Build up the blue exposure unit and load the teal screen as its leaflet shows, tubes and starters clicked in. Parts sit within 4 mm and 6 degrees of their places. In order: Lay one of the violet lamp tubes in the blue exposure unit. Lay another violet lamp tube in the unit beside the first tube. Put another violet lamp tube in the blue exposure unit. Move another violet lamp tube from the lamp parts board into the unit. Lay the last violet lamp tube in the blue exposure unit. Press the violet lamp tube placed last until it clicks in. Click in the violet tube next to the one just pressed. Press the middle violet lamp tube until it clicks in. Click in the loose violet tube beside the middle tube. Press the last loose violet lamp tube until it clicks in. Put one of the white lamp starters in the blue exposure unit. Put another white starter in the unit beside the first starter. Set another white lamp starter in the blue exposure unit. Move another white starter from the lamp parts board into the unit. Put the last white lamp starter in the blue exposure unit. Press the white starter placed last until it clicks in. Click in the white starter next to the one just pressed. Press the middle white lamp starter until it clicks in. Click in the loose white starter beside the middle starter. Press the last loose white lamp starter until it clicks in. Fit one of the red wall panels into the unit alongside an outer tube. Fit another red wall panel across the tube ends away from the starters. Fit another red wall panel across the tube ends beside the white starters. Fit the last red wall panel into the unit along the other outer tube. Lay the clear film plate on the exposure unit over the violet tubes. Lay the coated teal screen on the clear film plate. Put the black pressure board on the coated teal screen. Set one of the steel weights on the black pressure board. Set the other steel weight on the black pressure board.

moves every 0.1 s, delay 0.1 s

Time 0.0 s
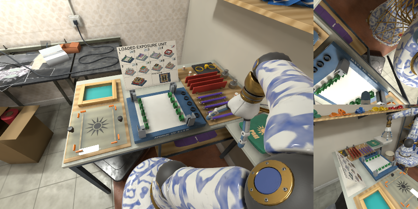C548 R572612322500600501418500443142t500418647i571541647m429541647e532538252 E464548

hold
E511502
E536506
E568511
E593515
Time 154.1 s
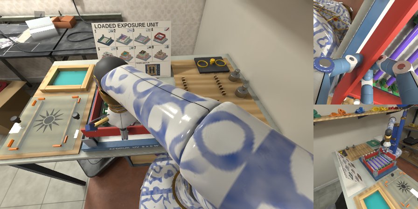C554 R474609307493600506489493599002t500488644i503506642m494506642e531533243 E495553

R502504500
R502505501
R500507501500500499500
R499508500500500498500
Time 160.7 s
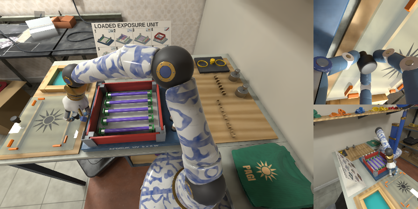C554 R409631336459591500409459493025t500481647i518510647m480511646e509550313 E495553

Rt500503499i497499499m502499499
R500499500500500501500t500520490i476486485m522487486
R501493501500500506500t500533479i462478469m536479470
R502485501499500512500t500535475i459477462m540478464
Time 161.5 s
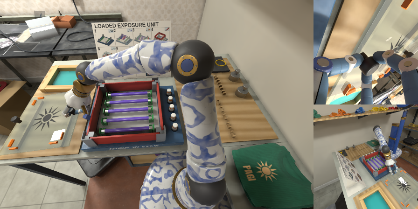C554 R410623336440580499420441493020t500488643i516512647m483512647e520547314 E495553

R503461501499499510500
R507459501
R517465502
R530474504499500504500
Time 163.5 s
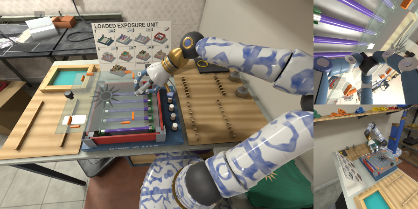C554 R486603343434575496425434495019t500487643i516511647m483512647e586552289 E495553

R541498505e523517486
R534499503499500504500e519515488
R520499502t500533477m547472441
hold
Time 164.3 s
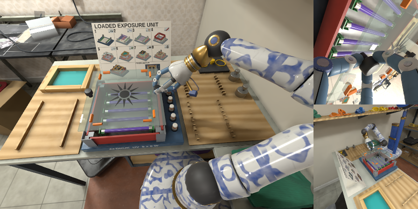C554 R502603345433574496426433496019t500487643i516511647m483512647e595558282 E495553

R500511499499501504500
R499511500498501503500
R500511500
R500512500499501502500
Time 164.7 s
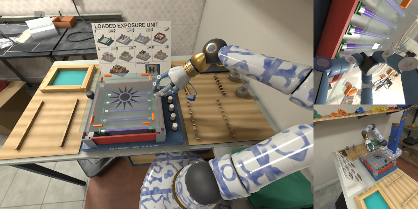C554 R502609345432574495426432498019t500487643i516511647m483512647e596559283 E495553

R500511499500501501500
R499509499500500499500
R499505500500500496500t501532479i452473437m547472440
R499501500501500493500
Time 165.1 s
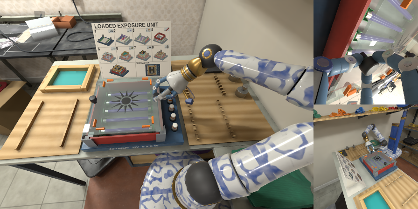C554 R502614345436577496423436498019t500487643i516511647m483512647e595559284 E495553

R498499499501500492500
R498499499500500492500
Rt501532478i452475438m546473442
R500499500500500500500
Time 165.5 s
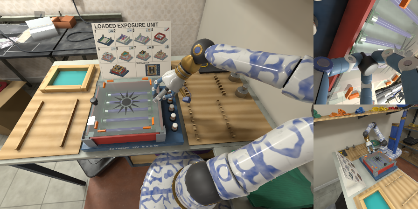C554 R502615345447585497415447498018t500486644i516509646m484511645e588552284 E495553

hold
hold
R501500498498500501500
R500501496497500500500
R500502497
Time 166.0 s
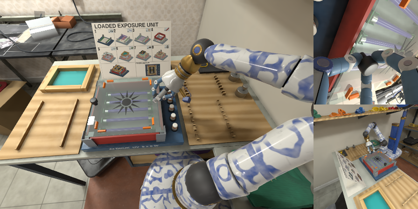C554 R502615344447585496415447498018t500486644i516509646m484511645e587551284 E495553

R500504499498500499500
R500505500498500497500
R499505500500500496500
hold
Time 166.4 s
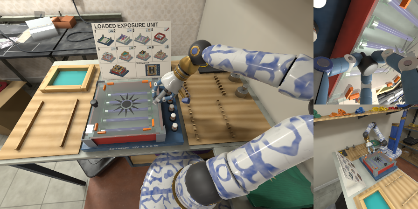C554 R502617344449586494414449500018t500486645i516509646m484510645e586550285 E495553

Rt501533478i452476441m545474445
hold
R500501500
R500502500500500497500t501526485i457480459m540477462
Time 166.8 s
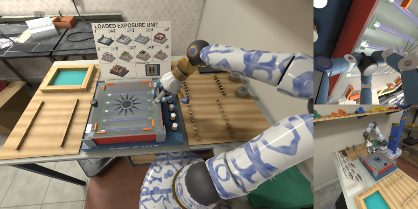C554 R502617344451587494413451499018t500486645i516509645m484510645e585550285 E495553

Rt500509496i481492490m517490491
R500502500499500499500t500499500i500500501m500500501
R500502500i501500500
Rt500498500i501500500m499500500
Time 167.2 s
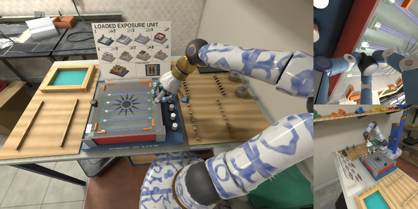C554 R502617344453588494412453500022t500485645i518510647m482512646e583549285 E495553

Rt500497500i501500499m499500499
Rt500491500i504502499m496502499
Rt500484502i508505500m490504500
Rt500481502
R501499500t500480504m495502501
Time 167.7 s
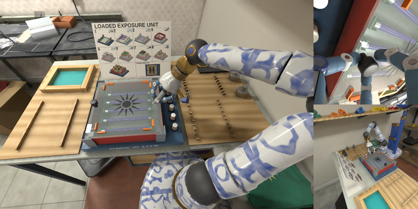C554 R502617344453588494412453500030t500482643i522512646m478514646e583549285 E495553

R502497500t500480504m500500501
R503492500t500481504
R503485500t500501501
R503477500t500508500
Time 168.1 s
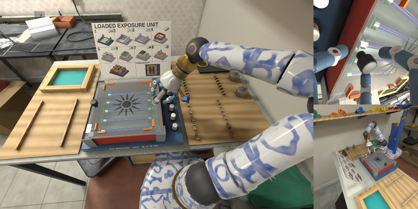C554 R502615344453588494412453500051t500460647i527515646m473515647e584549284 E495553

R502470500t500509500
R501467499
R500468499
R500480500
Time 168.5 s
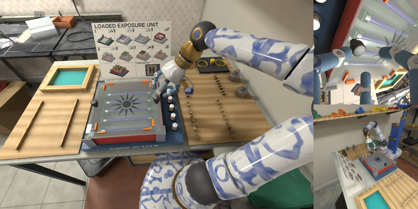C554 R503603344453588494412453500045t500469647i527515646m474515647e583547282 E495553

R500493500
hold
hold
B500504500
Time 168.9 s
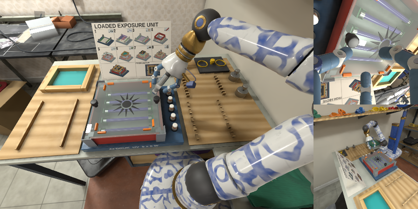C554 R503598344453588494412453500045t500469647i527515646m474515647e582547282 E495553

B502515500
B504529500
B505538500
B504538501
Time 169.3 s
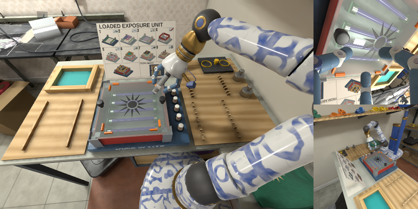C554 R503598344453588494412453500045t500469647i527515646m474515647e584547281 E495553

B503531501
B502517500
hold
hold
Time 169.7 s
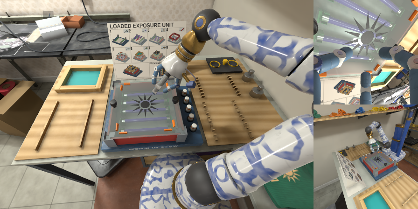C554 R503598344453588494412453500045t500469647i527515646m474515647e582547282 E495553

hold
hold
hold
R499500501500501500500m499500500
R490502505498505499500t500495500i505503500m495503500
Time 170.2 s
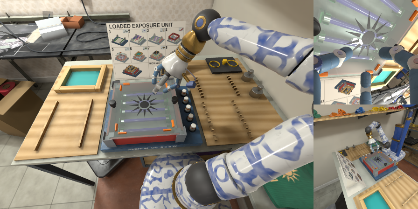C554 R503598344453588494412453500045t500469647i527515646m474515647e582547282 E495553

R481504509495510497500t500492500i507504500m493504500
R474505512494514496500
R471506514494516496500
R469507515494517496500
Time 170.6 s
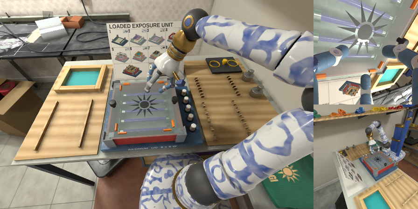C554 R496600347456589495411457515058t500462647i532519646m468518647e574542285 E495553

R469507515494518496500
R470507515494518496500
R469507515494518496500
R469508515494518496500
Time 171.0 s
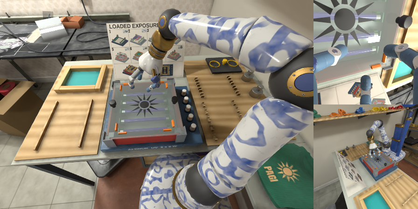C554 R483602354460592499416465541061t500461647i533519646m467519647e557537290 E495553

R470508515495518496500
R470508515495518496500
R469508514495518496500e480509525
R469508515496518497500
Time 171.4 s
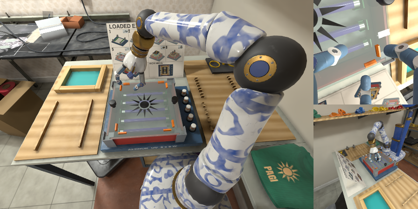C554 R470605361466594502429473565061t500461647i534519646m467519647e546538300 E495553

R470508515496518497500
R470508514496518497500
R470508515497519497500
R470508515497519497500
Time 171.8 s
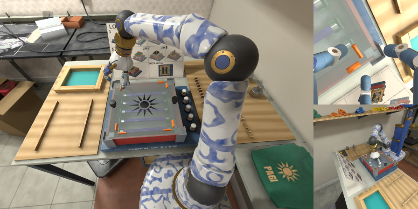C554 R457608368470595504448480583061t500461647i534519646m467519647e535543310 E495553

R470508514497518497500
R470508515497518497500
R471508515498519498500
R471508514498519498500
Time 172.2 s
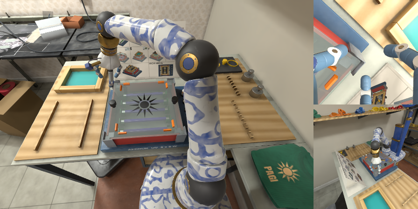C554 R444610375476597507473486595061t500461647i534519646m467519647e521550318 E495553

R471508514498518498500
R471508514499518498500
R472509514499518498500
R473516513499518498500
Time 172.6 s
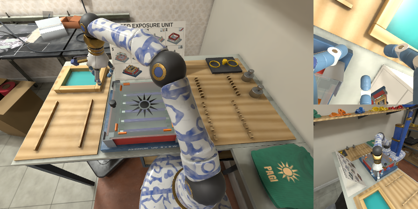C554 R431613381481598511501489599061t500461647i534519646m467519647e505560323 E495553

R476526512500516499500
R484533509500510499500
R492533505500504500500
R497521502
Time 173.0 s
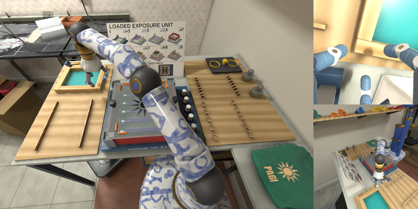C554 R421623386485598513523490597061t500461647i534519646m467519647e491574325 E495553

hold
hold
R501500500
hold
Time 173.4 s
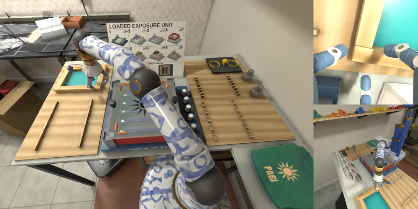C554 R421629387485598514524490597061t500461647i534519646m467519647e492575326 E495553

hold
R498506499501500500500t500503500i498499500m503498500e502501502
R496514498502500500500t500509500i493496500m508496500e503500502
R496517498502500500500t500513500i490494500m511494500
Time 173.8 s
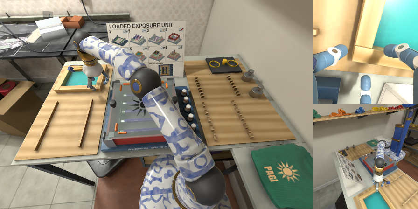C554 R420630387485598514523490597060t500462647i533519646m467519647e492575326 E495553

R496514498502501500500t500513500i490494500m511494500
R498508499t500513500i490494500m511493500
R500503500501500500500i490494500m510494500
Rt500509496i489494495m512493494
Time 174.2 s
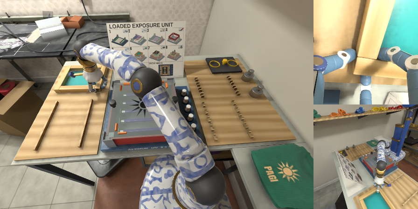C554 R419636386485597517524487596035t500476647i523514647m478513648e493575326 E495553

Rt500526484i468481477m533481476
Rt500540470i454473454m546474453
R500499500t500536475i457475462m542476461
Rt500531480i461477468m538479468
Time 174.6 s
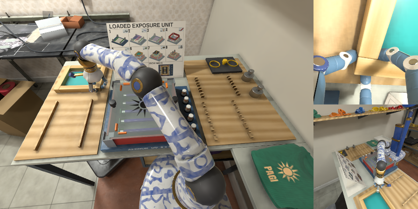C554 R419636386485597517524487596029t500479646i522513646m481511646e493574326 E495553

R500497500
R500490500501500501500t500530481
R500481500502500502500
R500476500503500504500
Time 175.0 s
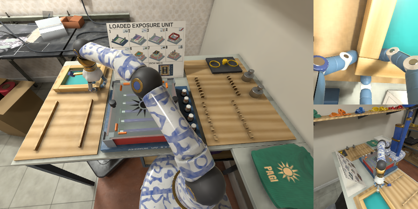C554 R419633386485597518524486596030t500479645i522513647m481511646e493574326 E495553

R500476500504500506500t500532480i459475464m540478466
R500483499t500535476i454474456m542475460
R500492499502500503500t500538472i451473449m544473453
Rt500540470i451472446m545472450
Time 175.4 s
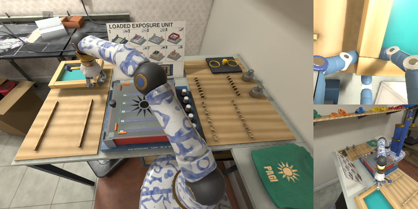C554 R419626386480596521525484596030t500480645i523513647m482512646e496568324 E495553

Ri451472447
hold
R500495497
R501490492
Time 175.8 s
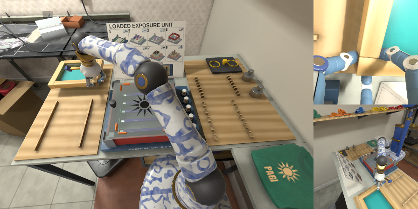C554 R419626386480596522525484596029t500480645i523513647m482512646e496568324 E495553

R501483486
R501477482
R502470476501499501500
R503466472
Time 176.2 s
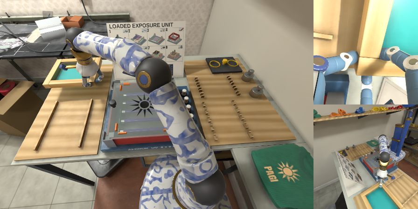C554 R419618379480595522525484596029t500480645i523513647m482512646e498562320 E495553

R507465472501497501500
R512467475500495500500
R518472480500492500500t501539471i451473446
R523478486500489500500
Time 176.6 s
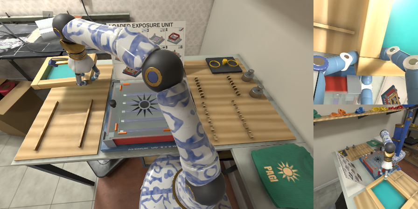C554 R423604367479596520519483597029t500480645i523513647m482512646e504552313 E495553

R529485493500486499500e525486497
R533490499500484499500
R535494503500483499500
R536496505499482499500
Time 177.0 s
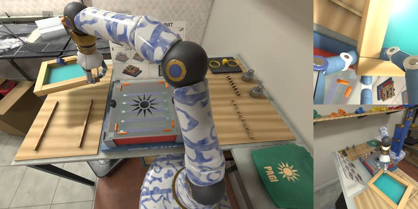C554 R436599364479597515497484599029t500480645i523513647m482512646e514546309 E495553

R536497505499482499500
R536497506499482500500t501538472i451473445
R535497506500483501500
R536498506500483501500
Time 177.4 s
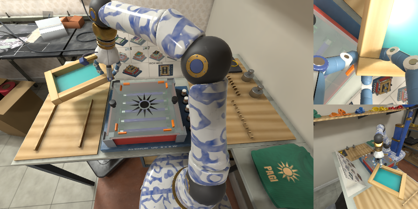C554 R452599366479598508470486595029t500480645i523513647m482512646e525543308 E495553

R536497505499482500500
R535497505499482501500
R535497506499483501500
R536497505499483501500
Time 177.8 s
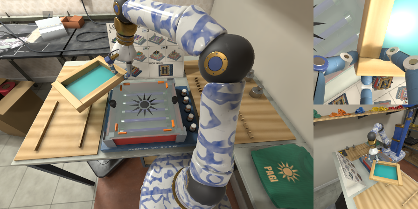C554 R468599368480598501446488583029t500480645i523513647m482512646e533541307 E495553

R535498505499482502500
R536498505499482503500
R536498505499482503500
R535498505499483502500e519506508
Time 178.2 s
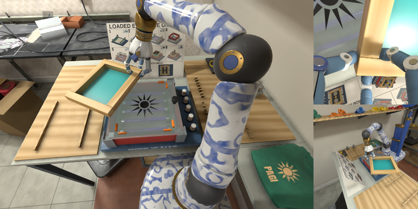C554 R483598370480598494426489566029t500480645i523513647m482512646e541541307 E495553

R536498506499483503500t501538473i451473444m546473451e520507509
R536498506499483503500
R534501504499483503500
R531504504498484503500
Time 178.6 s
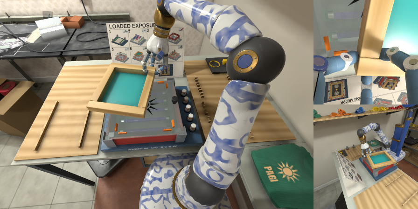C554 R499598372481597488411488545029t500480645i523513647m482512646e549544308 E495553

R527505504498487503500
R520505503499490502500t501538473i451473443
R514505501499493502500t501538473
R509505501499496502500t501538473
